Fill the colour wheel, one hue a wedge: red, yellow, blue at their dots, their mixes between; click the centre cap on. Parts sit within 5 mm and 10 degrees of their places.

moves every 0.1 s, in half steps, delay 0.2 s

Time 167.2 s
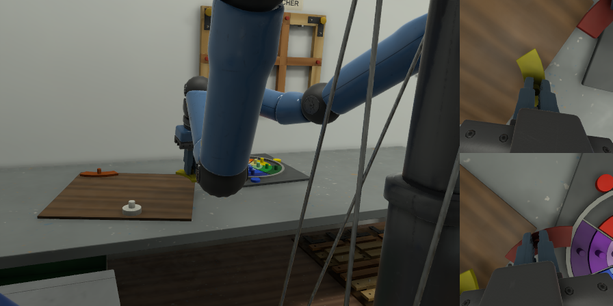C515 R486585560469592524561500579010e563530493 L483585522491598519589500545010e506558441

B530470500
B528472499
B525475499
B520479500
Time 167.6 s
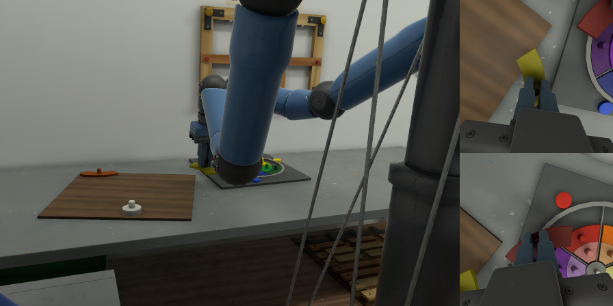C515 R494585577469592524561500579010e571530510 L491585539491598519589500545010e514558458

B516484500
B510490500
B505496500
hold
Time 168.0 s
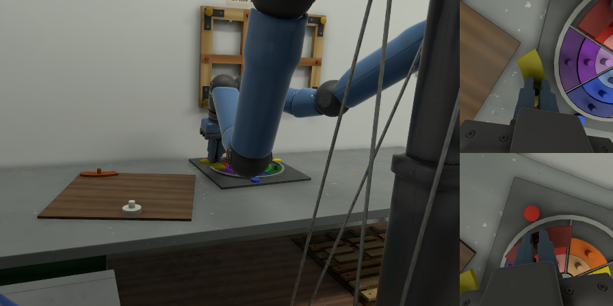C515 R499585588469592524561500579010e575530518 L496586550491598518589500545010e518558466

hold
hold
hold
hold
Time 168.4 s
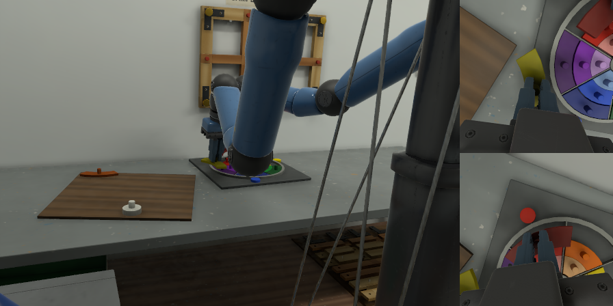C515 R499585589469592524561500579010e575530519 L496585551491598519589500545010e518558468

R498506503
R495514501500498500500
R493520500
R495526501
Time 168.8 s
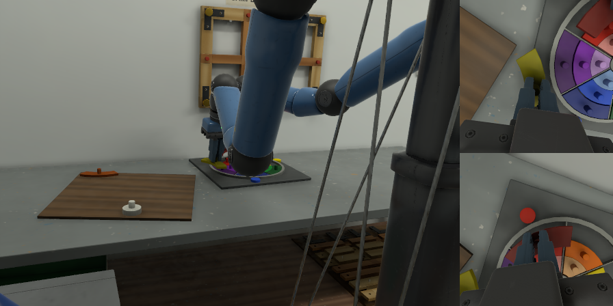C515 R499586589469592524561500579010e575529520 L497585551491598519589500545010e518558468

R497522501
R500516500
R500508500
R500502500
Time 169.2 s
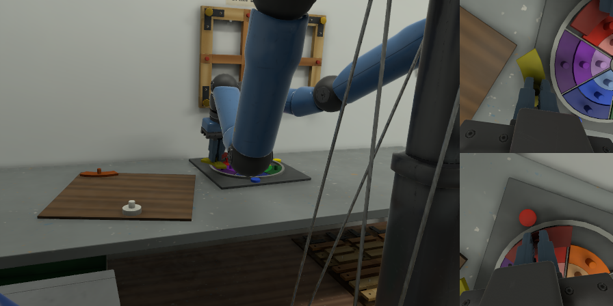C515 R498590589469592524560500580010e574528521 L496585551491598519589500545010e518558468

hold
hold
R500504500
R500512500498500499500
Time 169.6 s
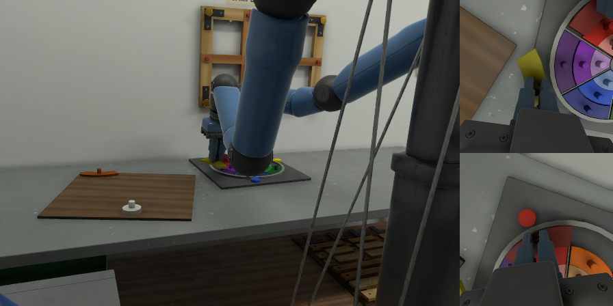C515 R498592590469592524560500580010e574527521 L497585551491598519589500545010e518558468

R500514500
R500510500
R500508500
R498504499500500500511
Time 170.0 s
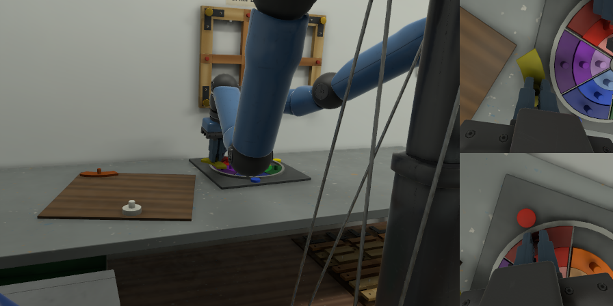C515 R498594590469592523560500580010e573526522 L497585551491598519589500545010e518558468

hold
hold
hold
hold
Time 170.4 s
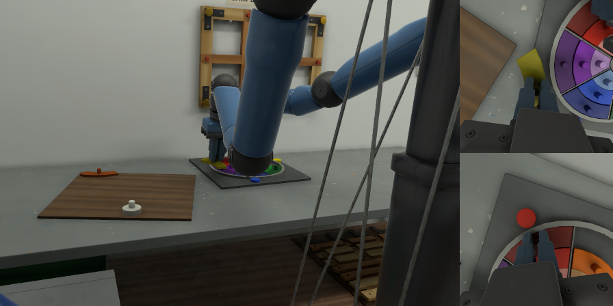C515 R498595590469592523560500580021e573525522 L497585551491598519589500545010e518558468

hold
R503496499
R503486499
R500474500
R500464500
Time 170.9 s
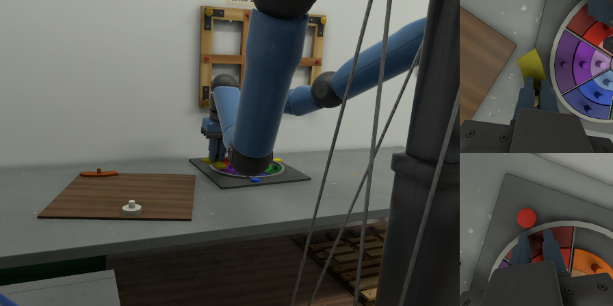C515 R498594589469592523560500580021e573526521 L497585551491598519589500545010e518558468

R502460501
R511466504
R527476509500500500507 L502498501
R550490517 L509500508
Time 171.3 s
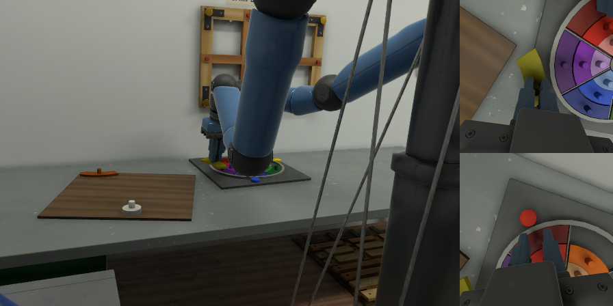C515 R498587590469592523560500580021e574528521 L497585551491598519589500545010e518558468

R568496526 L520500518
R582500529 L536500534
R589500533 L551498548
R594500533 L561498558
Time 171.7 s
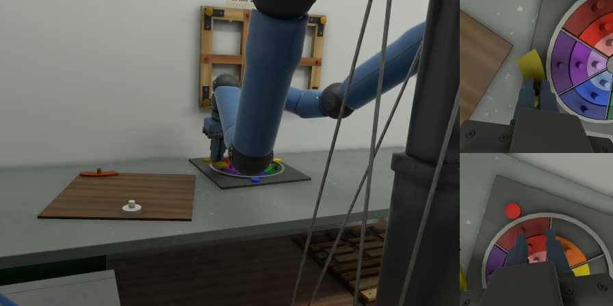C515 R510585594469592523560500580028e583535521 L499585554491598519589500545010e519557471

R594500533 L565498563
R594500533 L567498564
R591500534 L568498567
R591500534 L568500567
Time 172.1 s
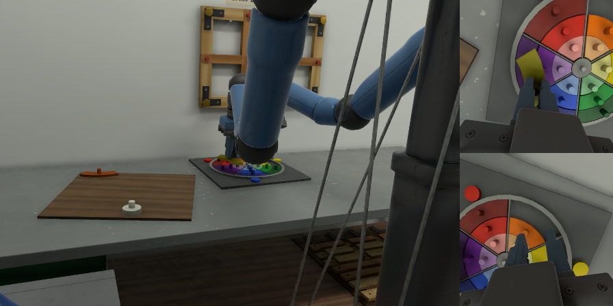C515 R531585602469592523560500580028e594541522 L513585567491598518589500545010e524551481

R592500532 L567498564
R594500533 L567498564
R592500532 L567498564
R584498530 L563498559
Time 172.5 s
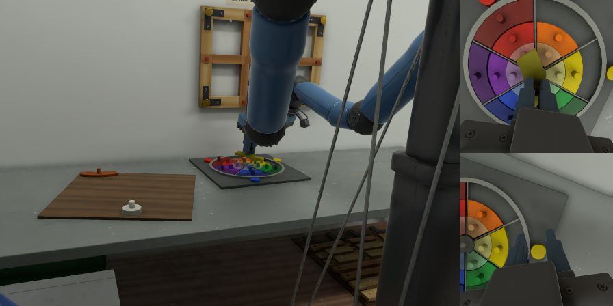C515 R551585609469592523560500580028e604543524 L528585581491598518589500545010e530542494

R575500527 L553500552
R555500520 L538508538
R534500513 L525516524
R516498505 L510522510
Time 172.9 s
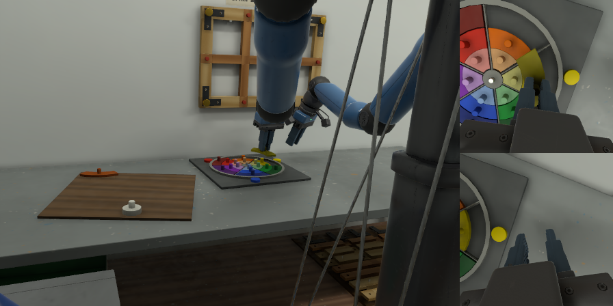C515 R569585615469592523560500580028e611543526 L541586594491598518589500545010e536529504

L502526504
R500498500 L498524499
L500516500
L500508500
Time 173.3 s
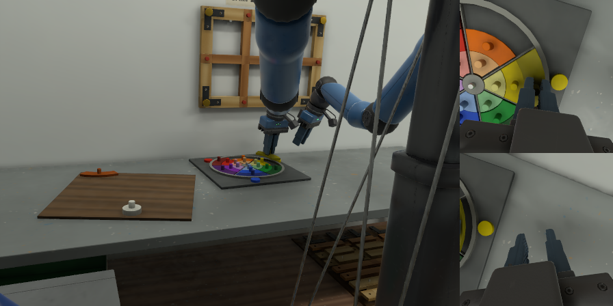C515 R572585616469592523560500580028e611543527 L543590596491598518589500545010e537527506

hold
hold
hold
L501502498
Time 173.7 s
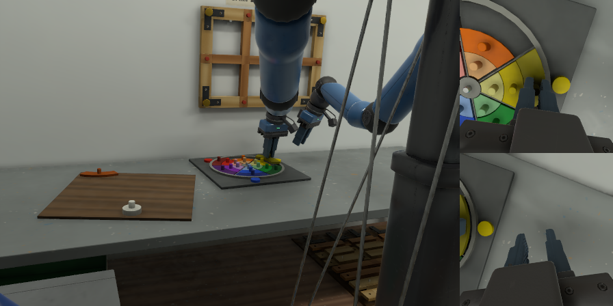C515 R572585617469592523560500580028e611543527 L543593596491598519589500545010e537526506

L502504497
L502504497
L501506498
L501510498
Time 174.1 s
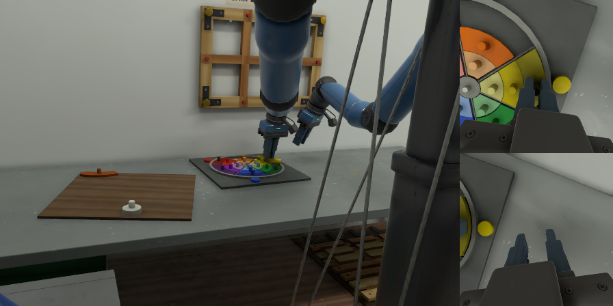C515 R572585617469592523560500580028e611543527 L543593596491598519589500545010e537527506

L500510500
hold
L500502500499500502511
hold
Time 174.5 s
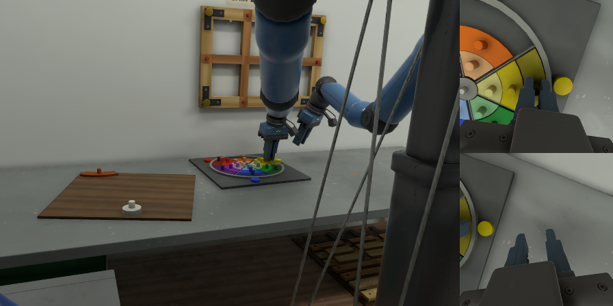C515 R572585617469592523560500580028e611543527 L543596596491598519589500545010e537526506

hold
hold
L498498499
L498490499
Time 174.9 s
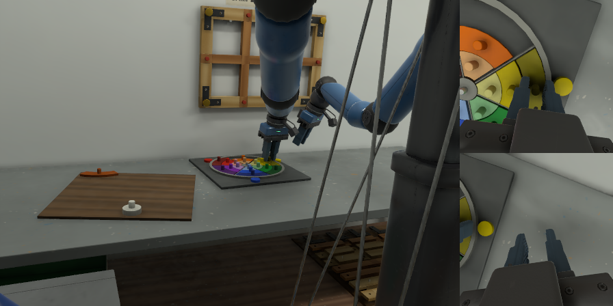C515 R572585617469592523560500580028e611543527 L543596596490598518589501545021e537526507

L501480498
L501466498
L500458500
L500462500
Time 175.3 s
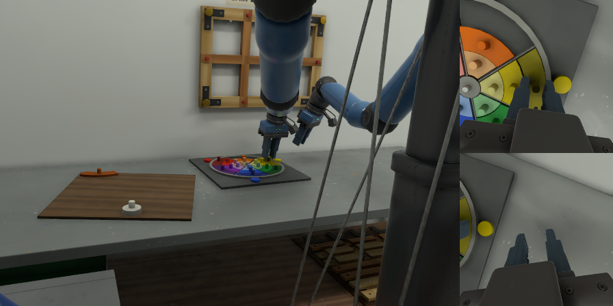C515 R572585617469592523560500580028e611543527 L543593596490598518589501545021e537526506

L500474500
L500486500
hold
hold
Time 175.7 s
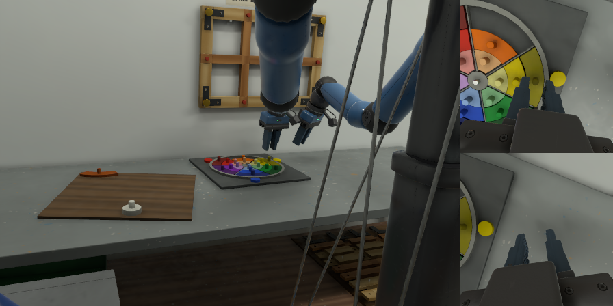C515 R572585617469592523560500580028e611543527 L543585596490598518589501545021e537527506

hold
L487500495501496498507
L472500488501494498500
L451500481500492500500
L432498474500488500500
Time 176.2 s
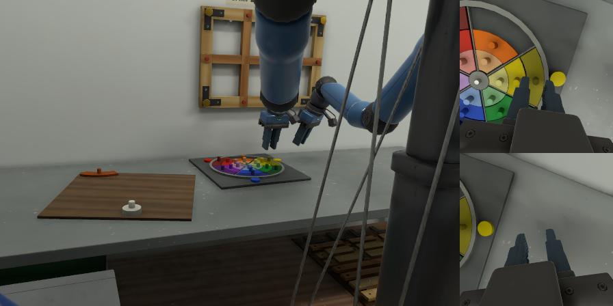C515 R572585617469592523560500580028e611543527 L541585595490598518588500547022e535529504

L417500468500486500500
L409500466500488500500
L407500465500488500500
L407500465499488502500
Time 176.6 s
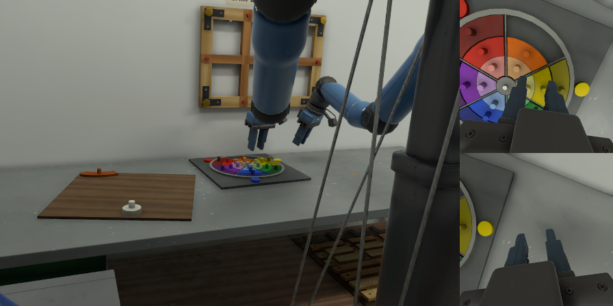C515 R572585617469592523560500580028e611543527 L528585590489598518585500553028e530535500

L407500465499488502500
L408500468500486500500
L408500468500486500500
L407500465500488500500
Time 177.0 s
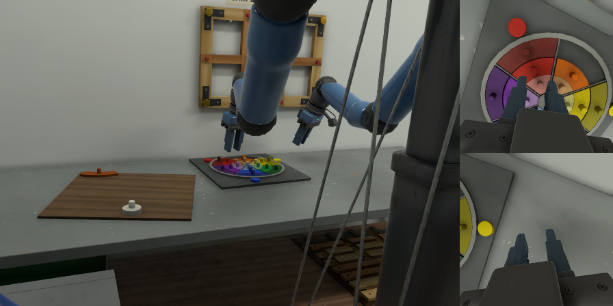C515 R572585617469592523560500580028e611543527 L505585582487598517579500561028e519542493

L407500465499488502500
L407498465499488502500
L407500465500488500500
L407500465500488500500
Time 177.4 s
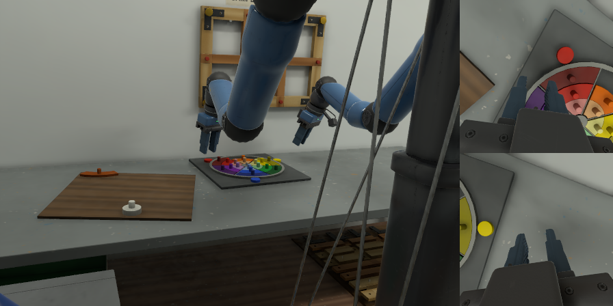C515 R572585617469592523560500580028e611543527 L485585574486598515573500569028e511544489

L409498466500486500500
L409498466500486500500
L409500466500488500500
L406500467499488502500
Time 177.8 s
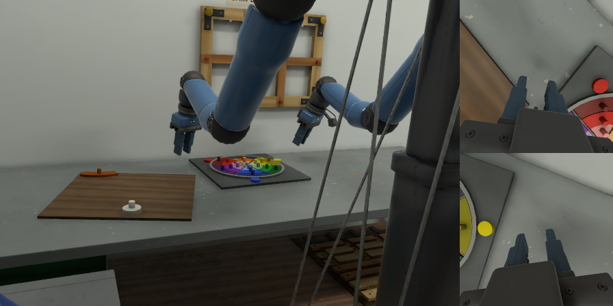C515 R572585617469592523560500580028e611543527 L464585567485598514565499576028e502544486

L406498467501488503500
L409498466502488501500
L410500464500488500500
L407498465500488500500
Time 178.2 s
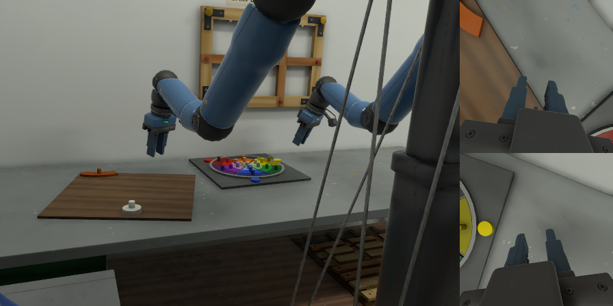C515 R572585617469592523560500580028e611543527 L444585559483598513558500581028e493542484

L406498467500486500500
L409500466500486500500
L417498468499488502500
L426498471499488502500
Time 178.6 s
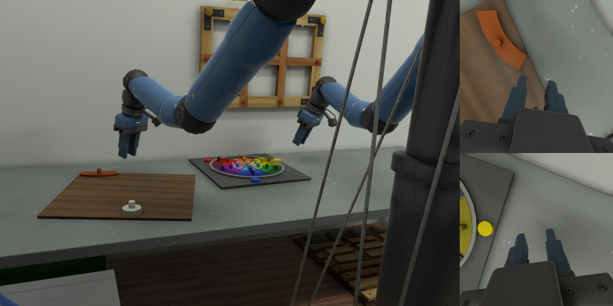C515 R572585617469592523560500580028e611543527 L426585553483598511551499586028e485538484

L445498480502490501500
L466498487502492501500
L485498494
hold
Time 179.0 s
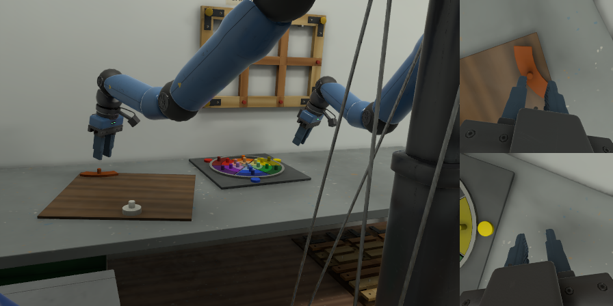C515 R572585617469592523560500580028e611543527 L409586546482598510543499590028e475530484

hold
hold
L501514498
L501530498498500499500
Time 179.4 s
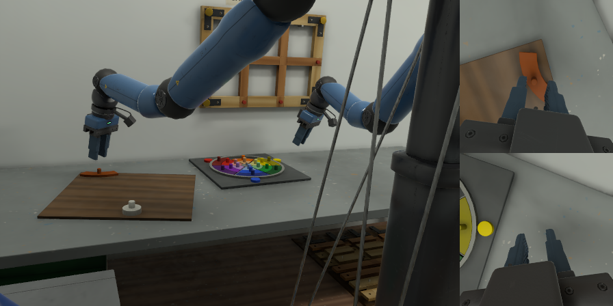C515 R572585617469592523560500580028e611543527 L408585546481598509542499591028e475530484

L501540498
L500540500
L500534500
L500522500
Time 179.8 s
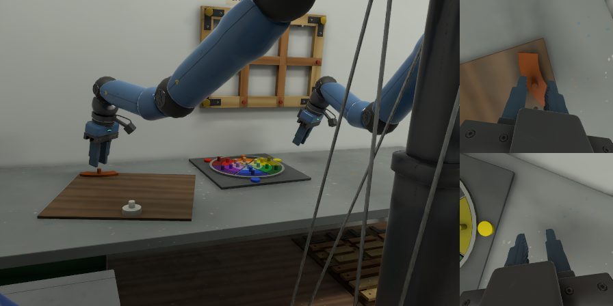C515 R572585617469592523560500580028e611543527 L408592546482598509542500591028e475529484

L501510498
hold
L500500500
L500500500499498502472
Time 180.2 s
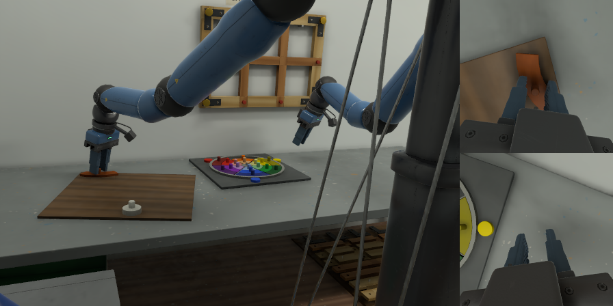C515 R572585617469592523560500580028e611543527 L408597546481598509542500591028e475529484

hold
L500498500500500500500
hold
hold
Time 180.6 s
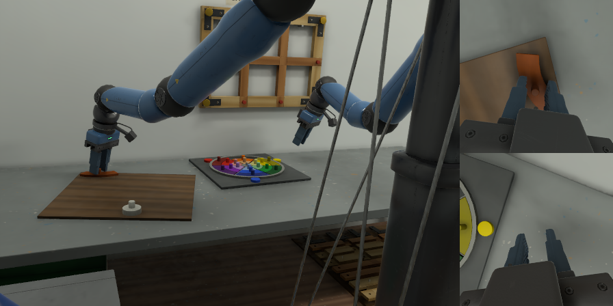C515 R572585617469592523560500580028e611543527 L408597546481598508541501591021e475529484

hold
hold
L500486500
L500470500
L503460499
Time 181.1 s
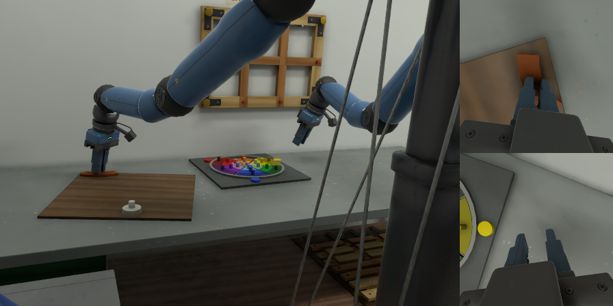C515 R572585617469592523560500580028e611543527 L408596546481598508541500591010e475529484

L503458499500502500500
L507464500500510500500
L513474498500518500500
L524486498500526500500
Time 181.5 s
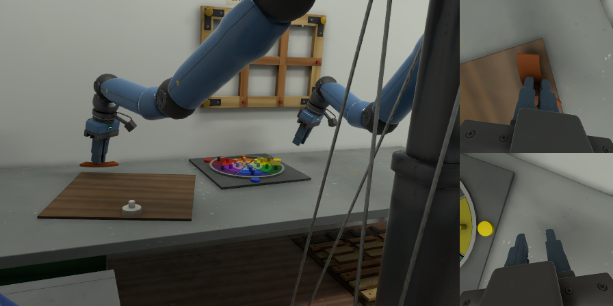C515 R572585617469592523560500580028e611543527 L408587546481598509544500590010e476531483

L533494498500534500500
L540500498500536500500
L546500496498536499500
L548500497498536499500
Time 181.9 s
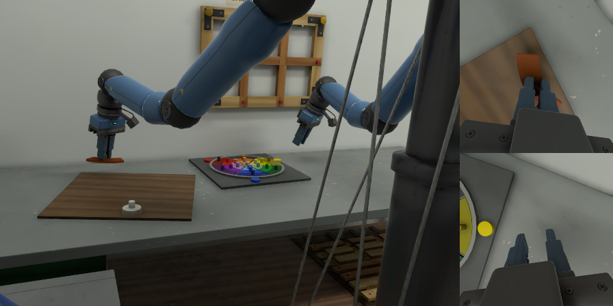C515 R572585617469592523560500580028e611543527 L415585545483598513564500577010e480537480

L548500497500536500500
L546500496501536498500
L546500496501536498500
L546500496500536500500
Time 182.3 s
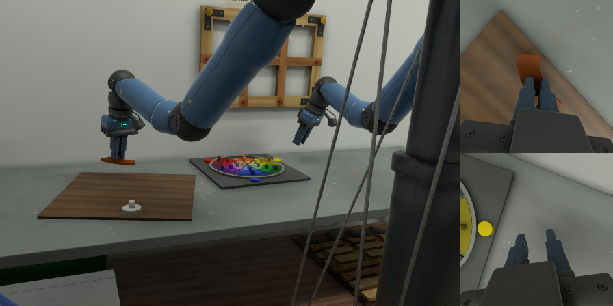C515 R572585617469592523560500580028e611543527 L424585545487598517581501559010e484542478

L546500496500536500500
L546498496500536500500
L547500495498536499500
L546500496500536500500
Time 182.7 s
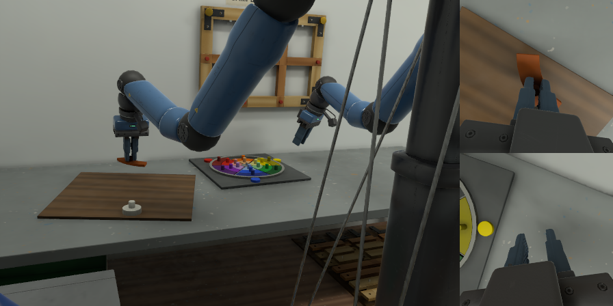C515 R572585617469592523560500580028e611543527 L434585544492598520594500535010e489546474

L546500496500536500500
L548500497500536500500
L547500495498536499500
L547498495500536500500
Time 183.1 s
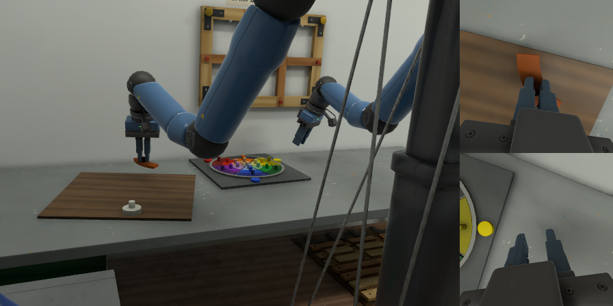C515 R572585617469592523560500580028e611543527 L444585543498598521600501508010e494550472

L547500495501536498500
L547500495501536498500
L547500495500536500500
L546498496500536500500
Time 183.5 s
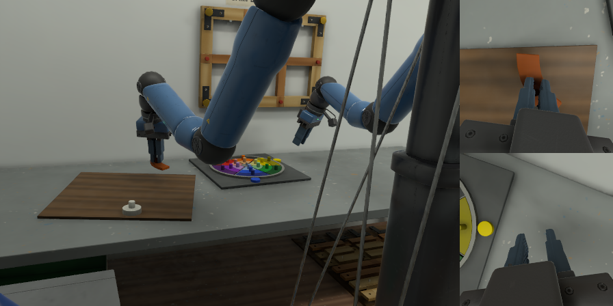C515 R572585617469592523560500580028e611543527 L456585542505598521597500477010e499553469

L544500495498536499500
L542500494498536499500
L540500495500534500500
L528508495500530500500
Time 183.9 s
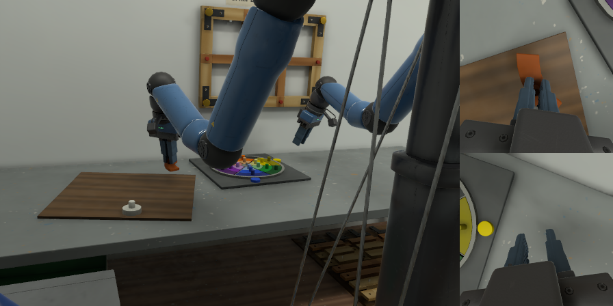C515 R572585617469592523560500580028e611543527 L465585541509598518589500454010e501555468

L518518497500524500500
L508526498
L503528499
L500526500500500500500
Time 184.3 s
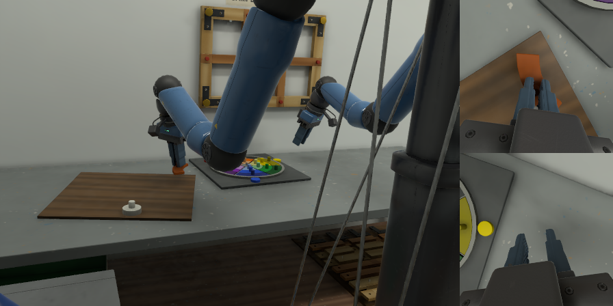C515 R572585617469592523560500580028e611543527 L470588541513598516578500437010e504556467

L500520500
hold
hold
hold
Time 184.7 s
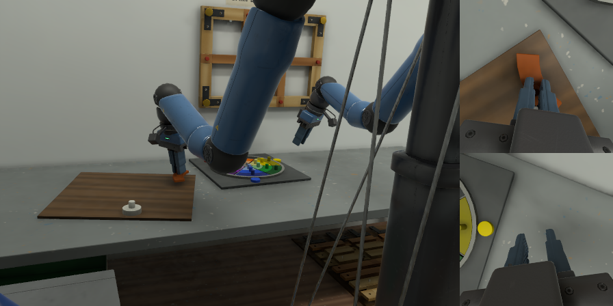C515 R572585617469592523560500580028e611543527 L471593541513598516577500437010e505556466

L498506499
L498512499501500498500
L498516499
L500514500
L501508498
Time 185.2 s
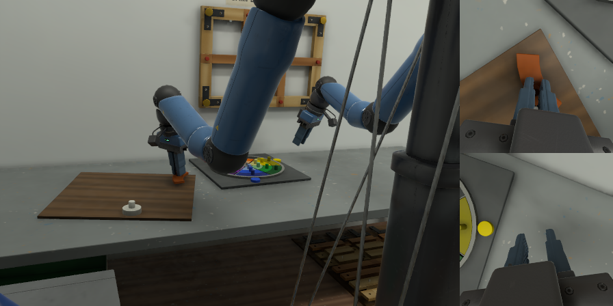C515 R572585617469592523560500580028e611543527 L470595541513598516577500437010e505556466

L501504498500500500511
hold
hold
hold
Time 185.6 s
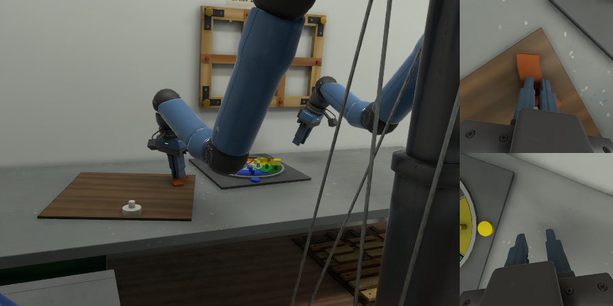C515 R572585617469592523560500580028e611543527 L470597541513598517577500437010e505557465

R498500499500498500500 L500496500
R489500491500496500500 L500484500
R478498483500492500500 L500470500
R461498468500488500500 L500460500
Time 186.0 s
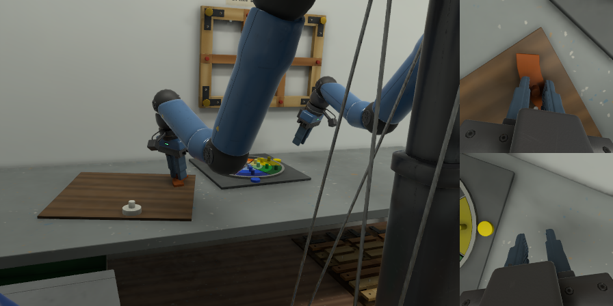C515 R572585616469592523559500580028e611543527 L470596541514598516577500437021e505557465

R442500457500486500500 L501456498
R431500448500486500500 L497462494500492500500
R425500443500486500500 L495472485500480500507
R423498442500486500500 L491486472500472500500
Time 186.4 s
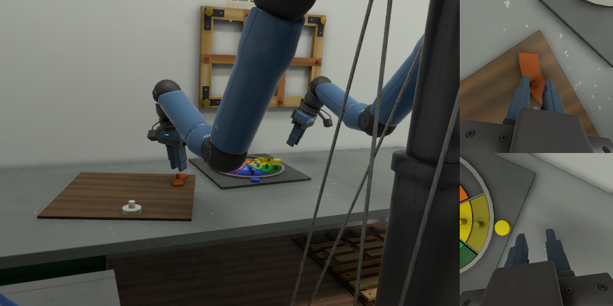C515 R562585609467592520552500585028e607546523 L470588540513598517578500437021e504556467

R425500443499486502500 L485496461500466500500
R424498444499484502500 L481500452498464499500
R422498443500484500500 L482498448498464499500
R422500443500486500500 L481500445500464500500
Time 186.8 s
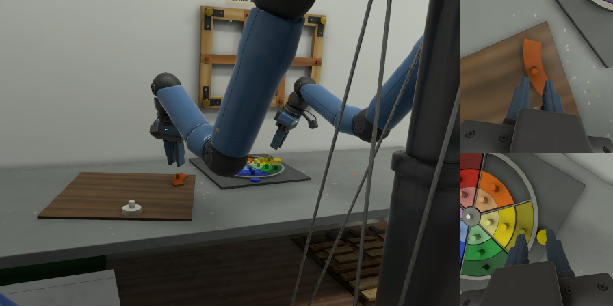C515 R547585598465592517544500590028e603547518 L468585535510598519588500453025e505558463

R423500442500486500500 L481500445500464500500
R423498442501486503500 L480500447500464500500
R425498443501486503500 L482500448500464500500
R425500443500484500500 L483500446500464500500
